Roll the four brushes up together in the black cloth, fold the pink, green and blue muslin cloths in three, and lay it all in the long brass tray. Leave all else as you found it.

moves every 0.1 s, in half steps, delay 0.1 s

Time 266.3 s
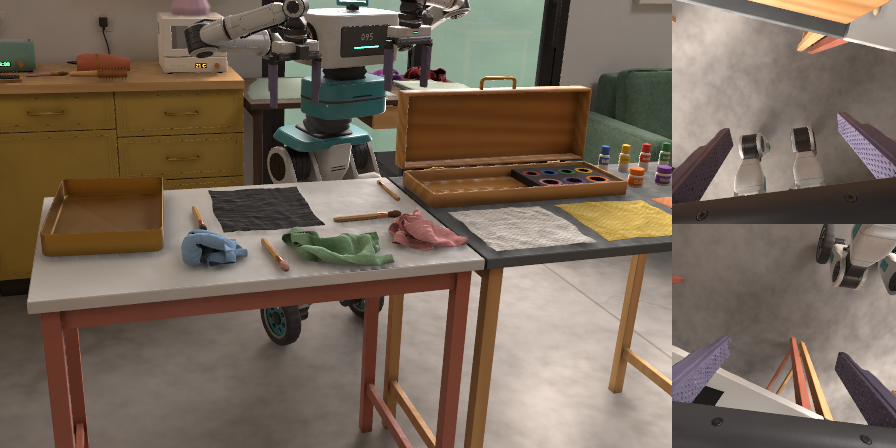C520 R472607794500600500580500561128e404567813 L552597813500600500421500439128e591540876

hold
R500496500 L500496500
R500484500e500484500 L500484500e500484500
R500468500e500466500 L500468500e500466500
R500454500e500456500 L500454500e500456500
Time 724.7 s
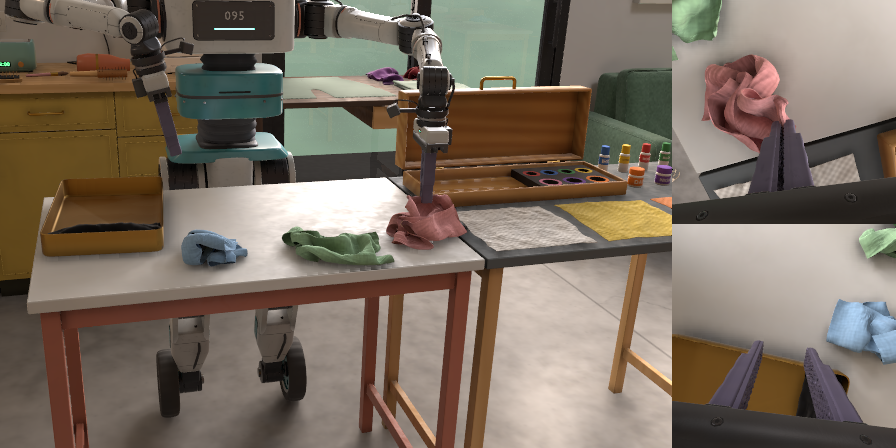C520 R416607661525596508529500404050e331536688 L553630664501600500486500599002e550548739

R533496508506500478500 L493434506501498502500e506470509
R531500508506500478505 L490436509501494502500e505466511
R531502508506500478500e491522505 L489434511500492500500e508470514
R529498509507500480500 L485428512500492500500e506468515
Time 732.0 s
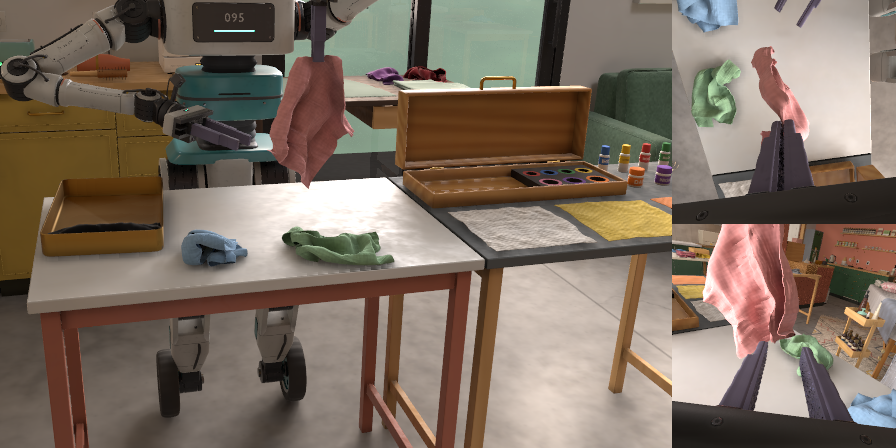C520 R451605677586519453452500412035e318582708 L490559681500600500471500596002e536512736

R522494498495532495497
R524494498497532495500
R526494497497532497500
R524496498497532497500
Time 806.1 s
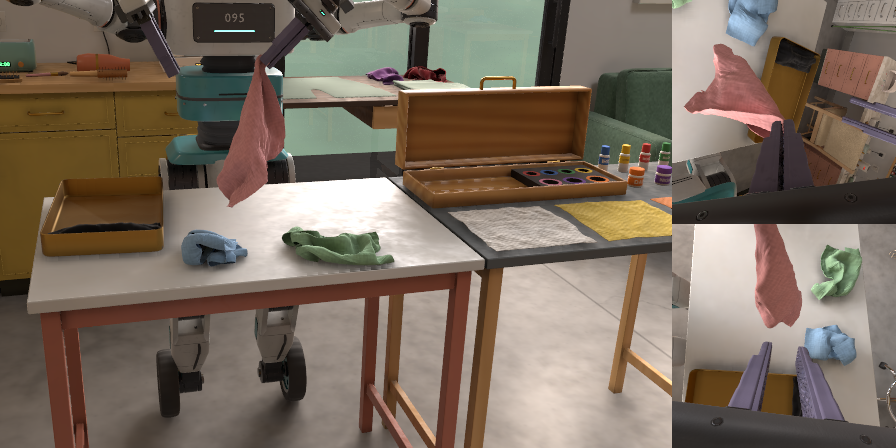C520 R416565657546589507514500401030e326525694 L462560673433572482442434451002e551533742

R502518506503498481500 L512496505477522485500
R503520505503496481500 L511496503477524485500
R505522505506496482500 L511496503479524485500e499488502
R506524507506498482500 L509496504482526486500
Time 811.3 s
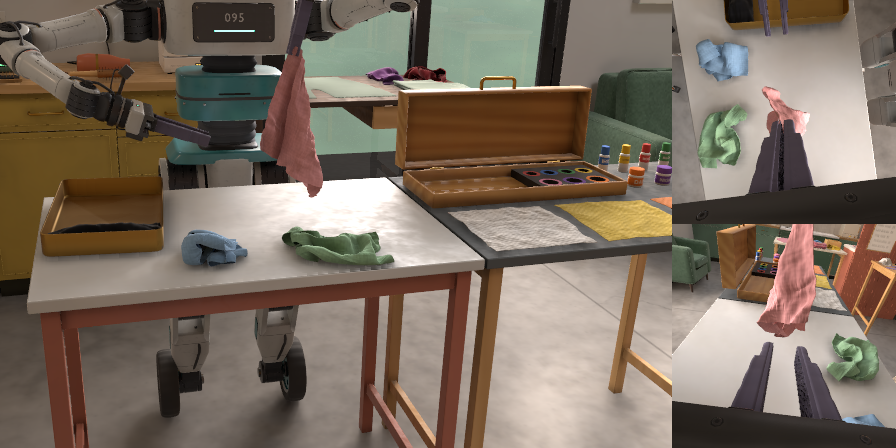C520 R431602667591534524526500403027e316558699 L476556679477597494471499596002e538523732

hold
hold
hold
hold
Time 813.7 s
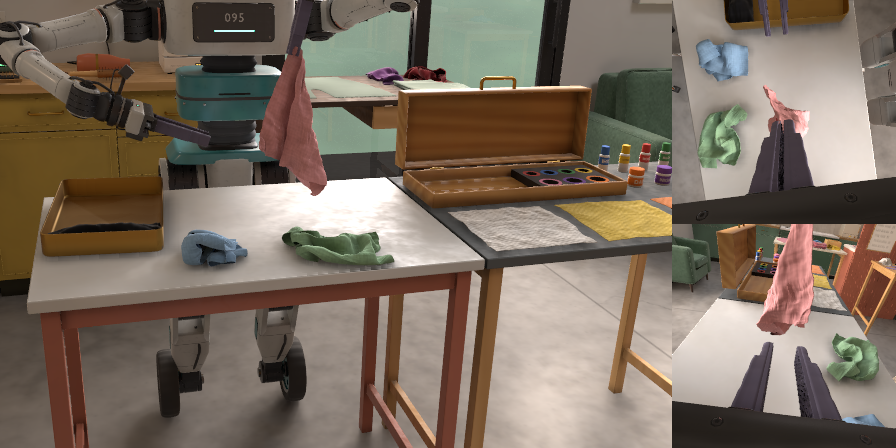C520 R431602667591534524526500403027e316558699 L476556679477597494471499596002e538523732

hold
hold
hold
hold
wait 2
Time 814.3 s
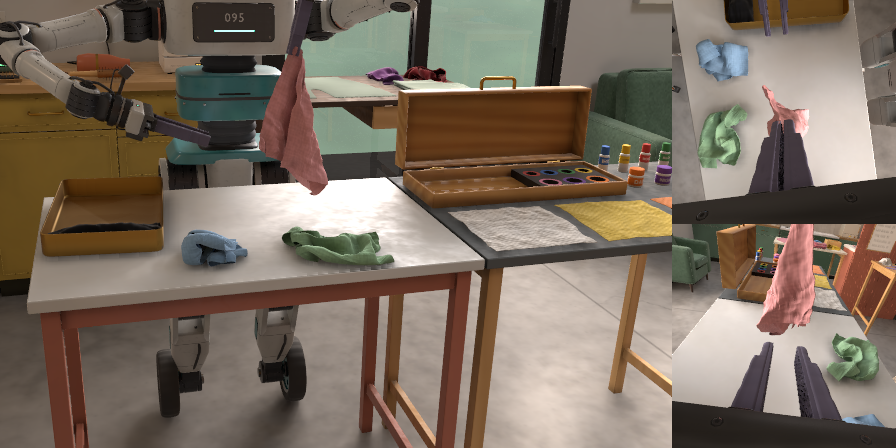C520 R431602667591534524526500403027e316558699 L476556679477597494471499596002e538523732

hold
hold
hold
R520500489501492498500
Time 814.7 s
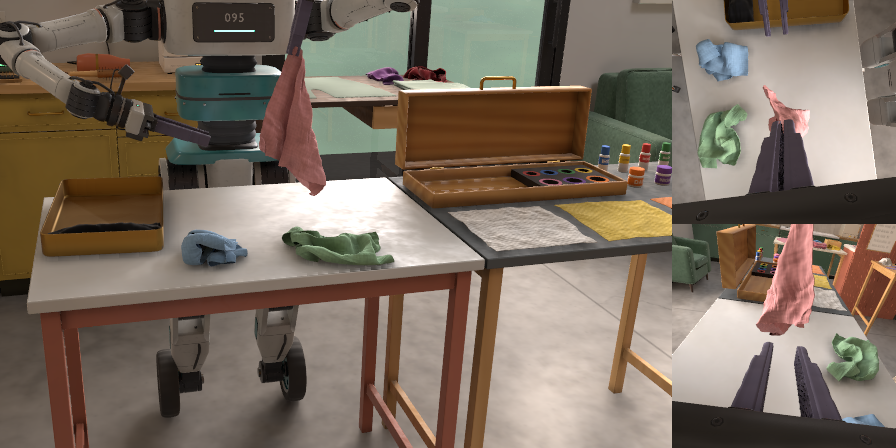C520 R431602667591534524526500403027e316558699 L476556679477597494471499596002e538523732

R540500479503482495500
R548500477502480493500
R544500480502480493500
R542500487502480493500 L499500502
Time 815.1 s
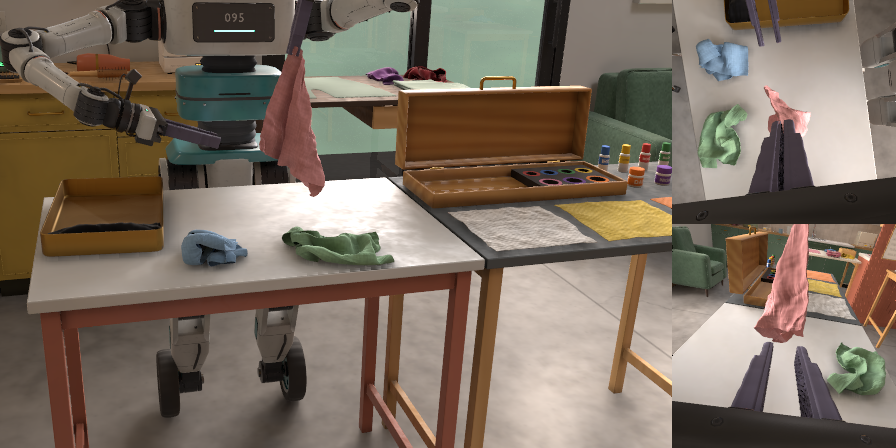C520 R440602663588529538540500408027e330562689 L476556679477597494471499596002e538523732

R541500489504482493500
R540500494505482495500
R539500498503480495500
R535500501502480493500
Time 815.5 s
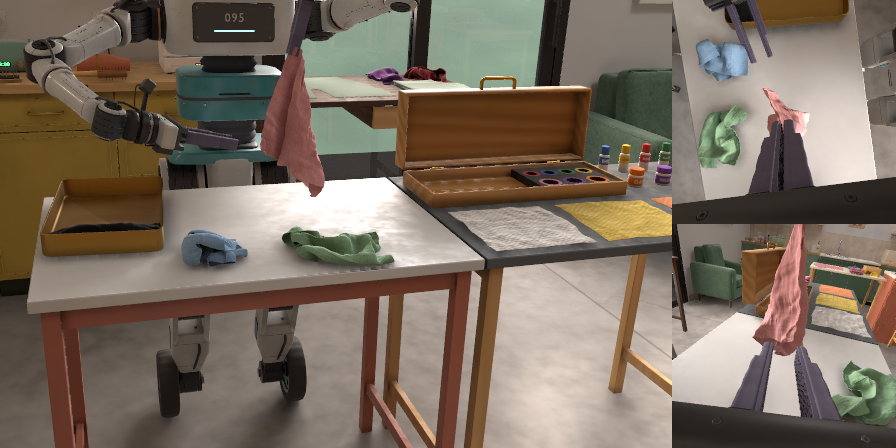C520 R448602661583524550551501414027e346566682 L476556679477597494471499596002e538524732

R535500505502482493500
R537502513
R536506519e519500495
R533510524500500500500e510498497
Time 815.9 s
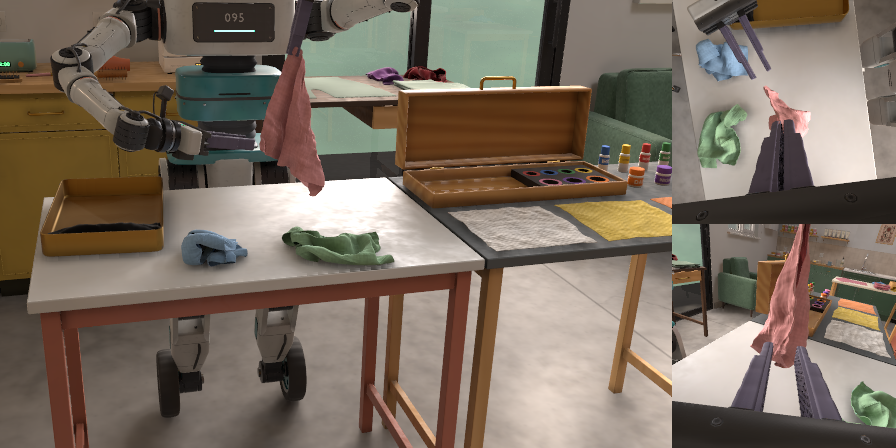C520 R456602663578521559560500420027e357568679 L476556679477597494471499596002e538523732

R531510525
R525508522
R517506516
R508504508
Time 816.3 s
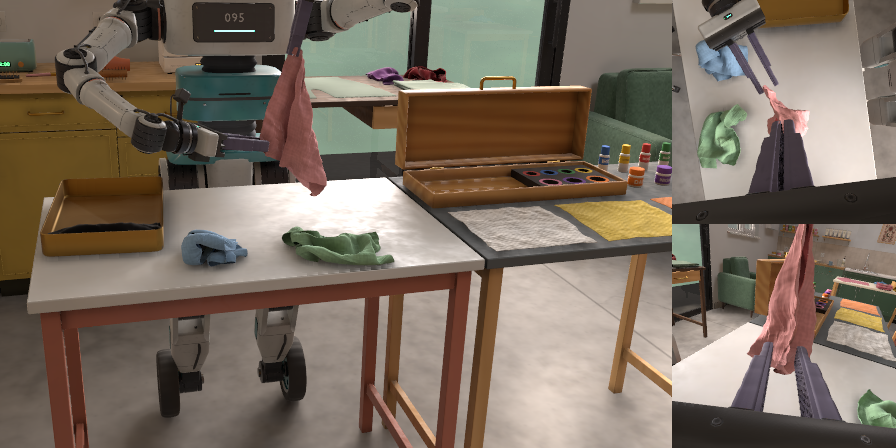C520 R462604668578521559560500420027e358569679 L476556679477597494471499596002e538524732

hold
hold
R500500500500500500492
hold
hold
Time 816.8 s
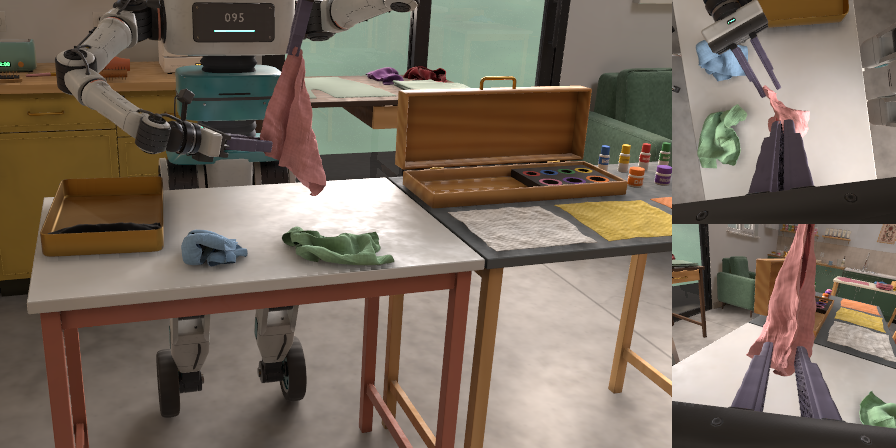C520 R463604669578521559560500420027e358569679 L476556679477597494471499596002e538524732

hold
hold
hold
R500500500500500500491
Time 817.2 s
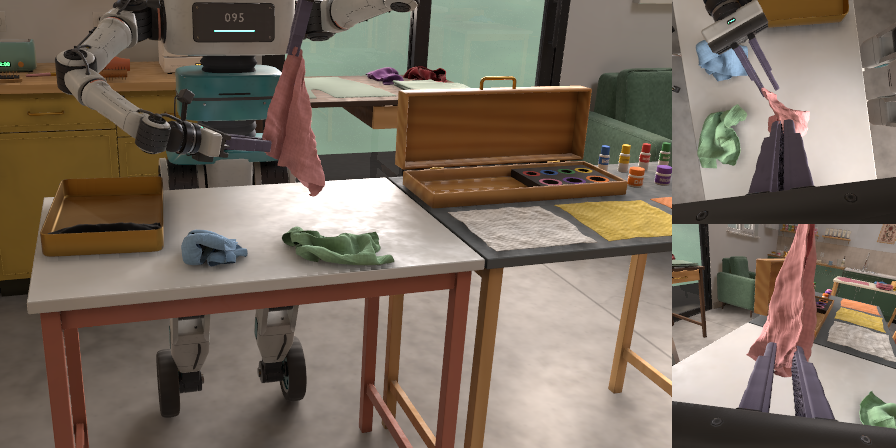C520 R463604669578521559560500420019e358569679 L476556679477597494471499596002e538524732

hold
R500500500500500500490
hold
hold
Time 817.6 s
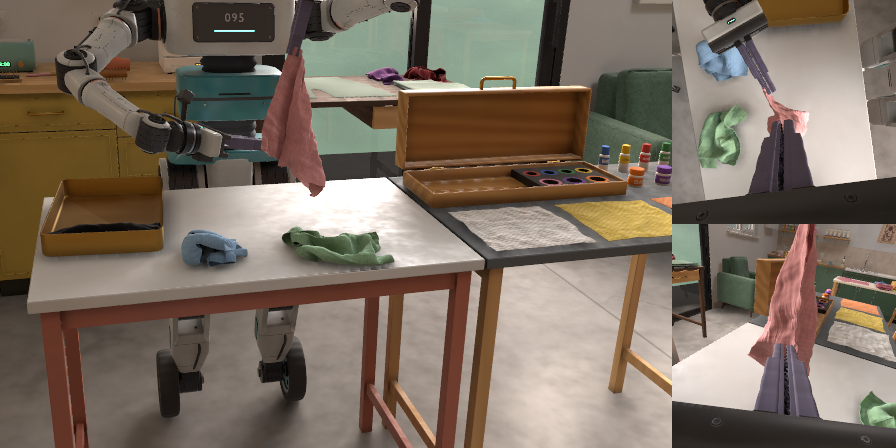C520 R463604669578521559560500420002e358569679 L476556679477597494471499596002e538524732

hold
hold
hold
hold
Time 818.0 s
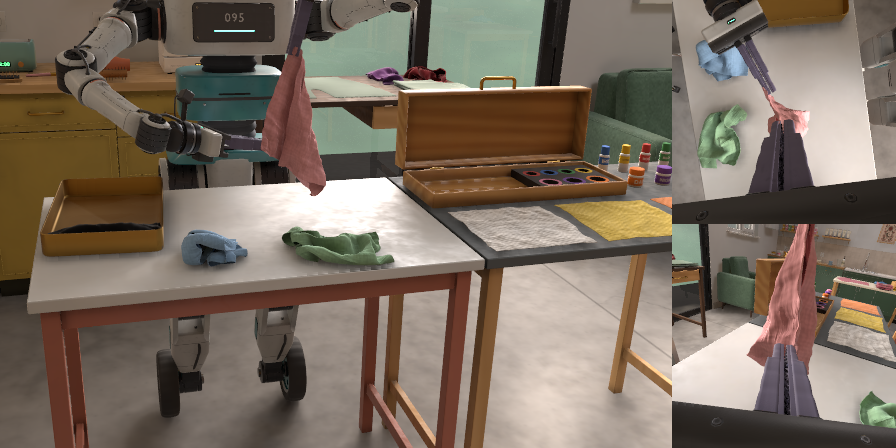C520 R463604669578521559560500420002e358569679 L476556679477597494471499596002e538524732

hold
hold
R496496501496506507500 L505500497498502499500
R492494502493514512500 L511502495498504499500
R490492503491516515500 L515502494497506497500
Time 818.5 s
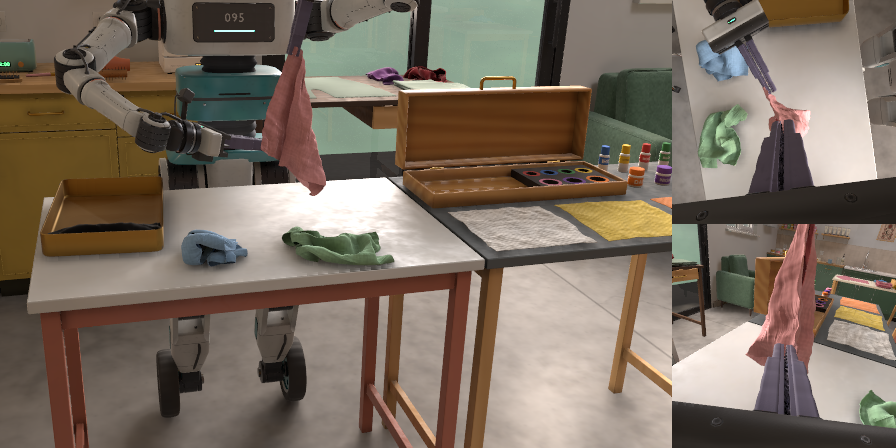C520 R462603669580526554556500417002e353566679 L477556678477597493473500596002e539524732

R491492505491516515500 L517504493497508497500
R493488504491516515500 L518504491497508497500
R493488504493514514500 L520504490497508497500
R493486504494514516500 L523504492497508495500
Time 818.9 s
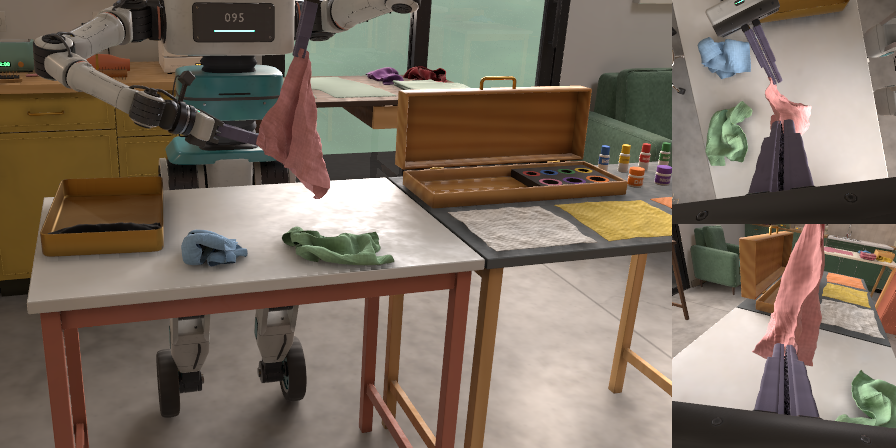C520 R461602670582537544547501412002e344558681 L480557677479597492478503597002e539525732

R493484504492516517500 L522504490495508495500
R493480506491516515500 L522504490495510497500
R493480506491514515500 L524504489495510495500
R493482506494514516500 L526504489497510495500
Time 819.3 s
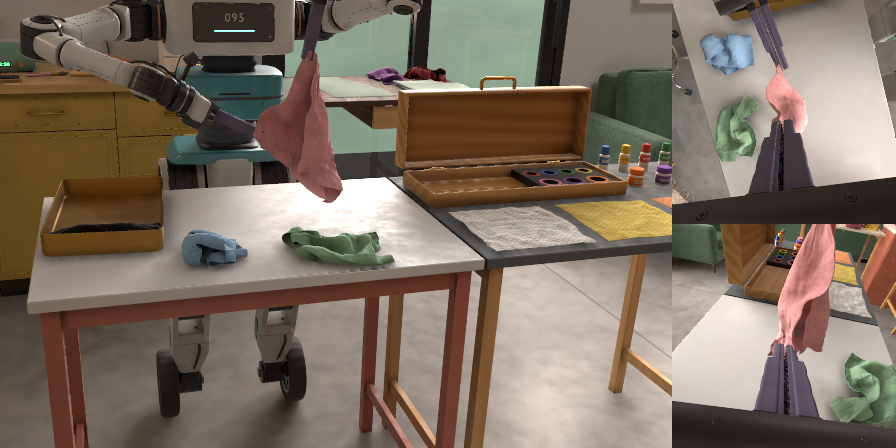C520 R459597671581550530535500406002e338548683 L486558674482598490486508599002e541525733

R493482506495516520500 L526506489497510495500
R495480505495516522500 L527506486495510495500
R497476505497516521500 L527504486495512495500
R500474506498516523500e519416509 L527504486495512495500
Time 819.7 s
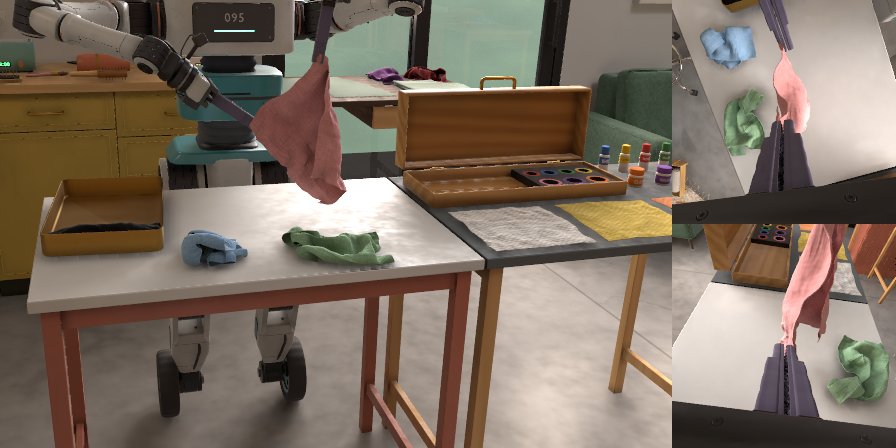C520 R458593672576561520525501403002e338534684 L491559672484598488493511599002e542526734

R500474506496516524500e526408514 L528506488494510493500
R502472506496518524500 L528506488495510495500
R504470507497518521500 L528504488495512495500
R506468507497516521500 L527506486495512495500
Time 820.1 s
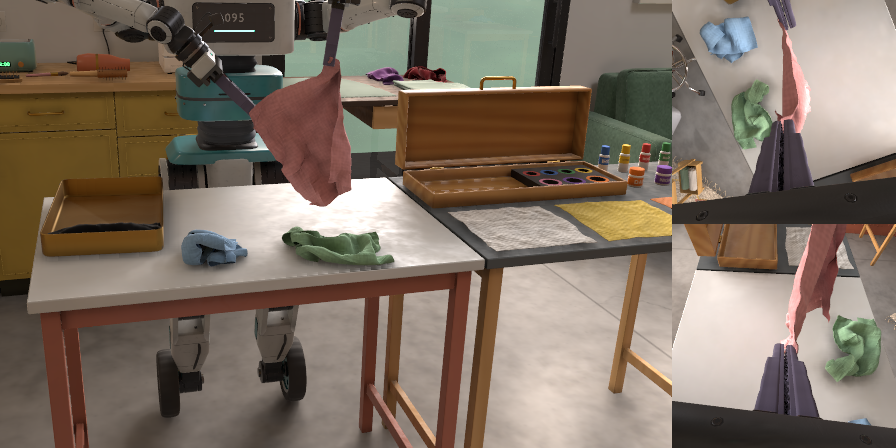C520 R458587673566574509512501401002e344515688 L497560669487598486502515599002e543528735

R507468504497516521500 L526506487495512495500
R509468504496518524500 L526504489495510495500
R512468505496518524500 L528504488495510495500
R512468505497516526500 L528504488494510493500
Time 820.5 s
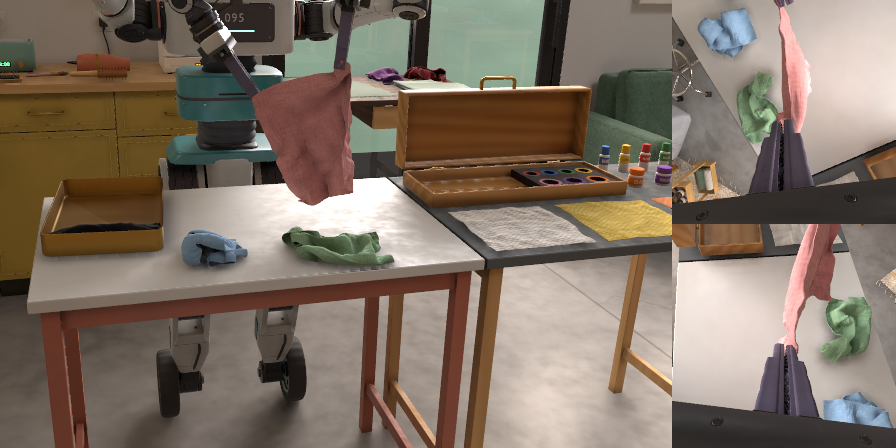C520 R460579675551586498497499400002e356499694 L504561666489598483512519597002e545529736

R509468504499516527500 L526504489497510495500
R509470504499516527500 L524504489497510495500
R510470506497514528500 L524504489495508495500
R510470506498514530500 L522504490495508495500e506498509
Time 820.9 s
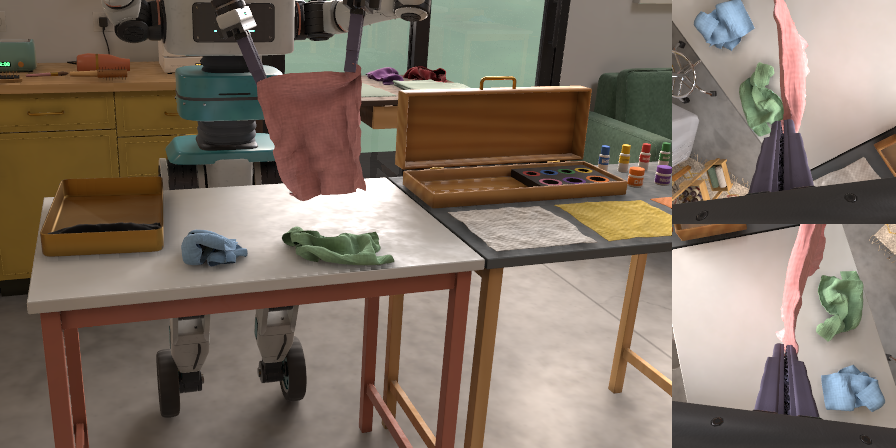C520 R462573675535594492487497401002e371490700 L509562664491598481519521596002e546530737

R511472503498516530500 L520504490497508495500e504496507
R511476503498516530500 L520504490497508495500
R509478504498514530500 L520502490497506497500
R509478502497514528500 L519502493497504497500
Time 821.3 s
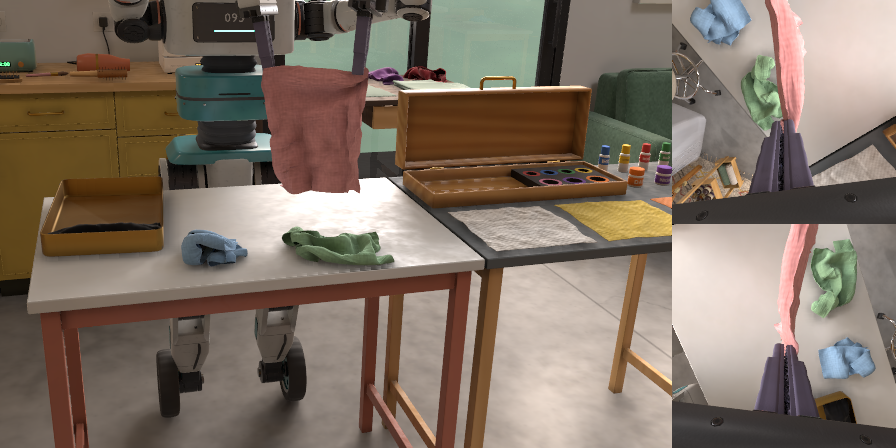C520 R465567676512599488477491403002e388487707 L513563662492597479526523594002e547529738

R507482502498514525500 L515502494497504497500
R502490501498510517500 L509502495
hold
R496500499501500502500
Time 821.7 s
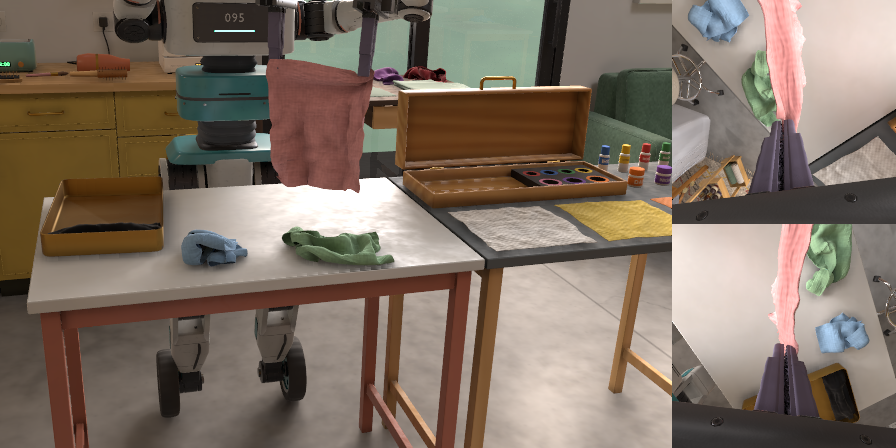C520 R467563677496599486471485406002e398488710 L515564661492597478529524593002e547530739

hold
hold
hold
hold
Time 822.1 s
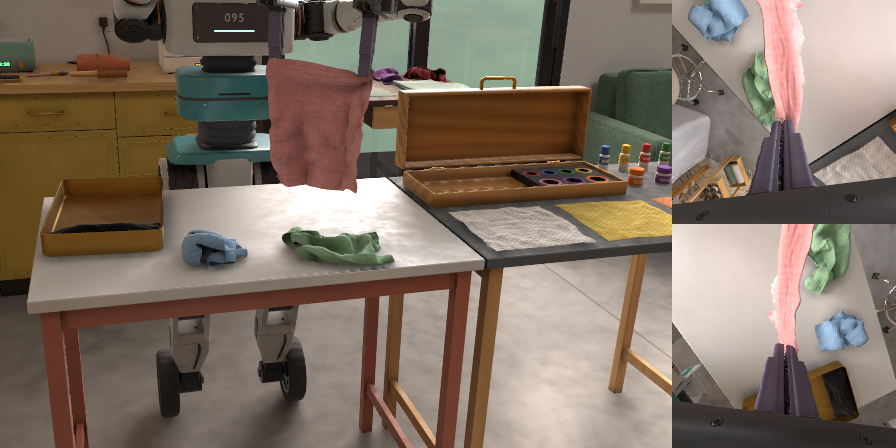C520 R467563677496599486471486405002e398488710 L515563661492597478529524593002e547530739

hold
hold
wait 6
B500500499
B500500491
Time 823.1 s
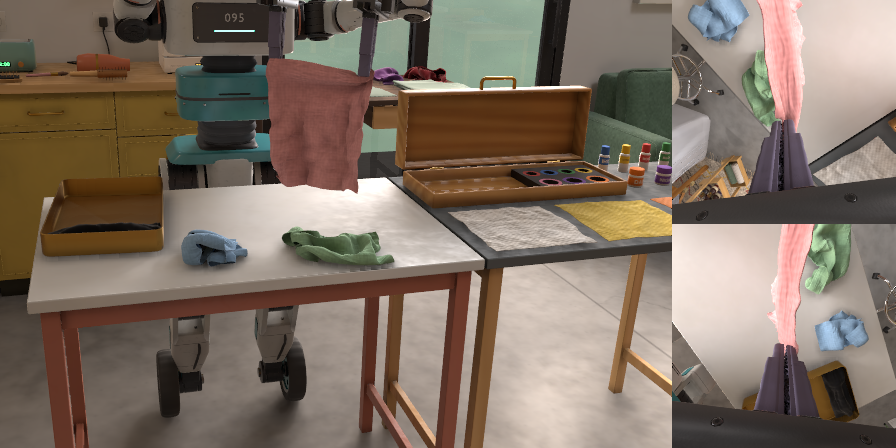C520 R467563677496599486471486406002e398488710 L515563661492597478529524593002e547530738

B499500477
L499500498499500498500 B498500461
R493502498 B498500448
L499500498 B497500439
